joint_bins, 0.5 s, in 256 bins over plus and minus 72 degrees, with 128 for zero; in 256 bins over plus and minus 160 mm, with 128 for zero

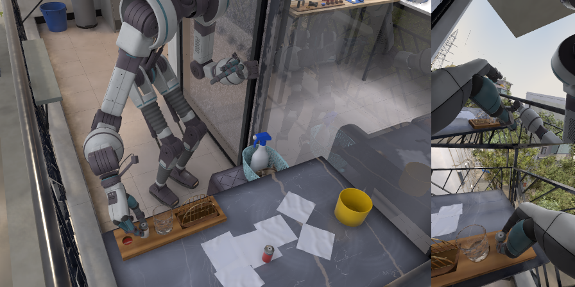R joints 17 24 49 108 37 -68 31, 516 -713 781, 44 26 -86, 55 -84 3, 13, tips 21 34 153, 23 79 155, 9 56 78. L joints 12 13 -11 137 106 -59 -25, 347 -57 1002, -31 -94 -16, -59 32 -75, 119, tips 21 14 152, 30 -130 154, 6 -130 154. Torso joints 418. Base. Camera 1095 -1163 1767, -42 63 -65, 80 59 5

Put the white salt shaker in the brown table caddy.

128 129 129 130 129 126 129 37 127 115 131 126 141 132 128 128 128 128 128 128 128 128 128 128 255 128 128 128 128 128 128 128 128 128 128 128 128 128
